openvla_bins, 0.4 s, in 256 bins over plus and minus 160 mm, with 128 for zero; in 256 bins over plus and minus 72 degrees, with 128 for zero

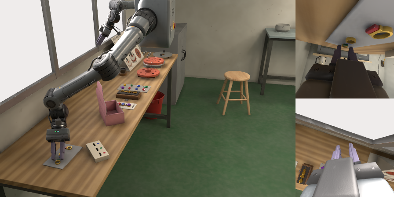R -349 -401 2004, -55 76 35, -21 -54 82, 28. L -391 254 1219, 9 92 -39, 99 -6 10, 25. Base. Camera 767, -1 -91 -42

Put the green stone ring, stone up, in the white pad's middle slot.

128 128 128 128 128 128 75 128 132 130 128 128 128 68 128 128 128
